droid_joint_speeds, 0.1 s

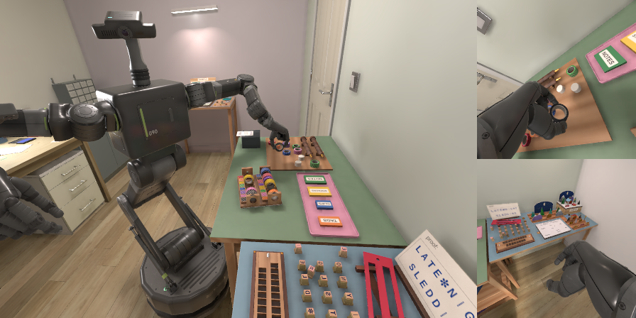R joints 57 111 -46 119 110 -47 35, 378 -413 284, 12 45 -88, 97 -26 0, 21, tips 15 21 125, 15 71 125, 6 43 75, -10 40 66, -21 39 60. L joints 106 87 -117 131 42 -87 97, 359 438 104, -5 9 -99, -67 -75 -3, 24, tips 15 -20 124, 15 -72 125, 6 -45 63, -10 -43 56, -22 -42 51. Torso joints 264. Base. Camera 847 -412 547, -59 66 -46, 76 64 -6

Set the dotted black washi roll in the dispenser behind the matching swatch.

[-0.02, -0.01, -0.03, 0.00, -0.02, 0.03, 0.00, 0.78, 0.000, 0.000, 0.000, 0.000, 0.000, 0.000, 0.000, 0.000, 0.000, 0.000, 0.000, 0.000, 0.000, 0.000, 0.000, 0.11, -1.34, -0.24, -0.26, 0.67, -0.76, 0.49, 0.91, 0.000, 0.000, 0.000, 0.000, 0.000, 0.000, 0.000, 0.000, 0.000, 0.000, 0.000, 0.000, 0.000, 0.000, 0.000, 0.010, 0.000, 0.000, 0.00]
